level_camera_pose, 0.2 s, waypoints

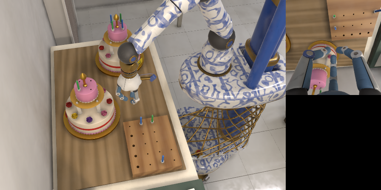R -51 979 743, -1 100 -1, -42 -1 -91, 17, tips 0 -17 146, 15 9 147, -14 8 147. Base. Camera 1217, 0 79 61, 100 0 0
R487745436499600499458499409017t500500500i500500500m500500500 B500500500

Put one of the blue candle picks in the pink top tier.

R496755434499600500482500402018
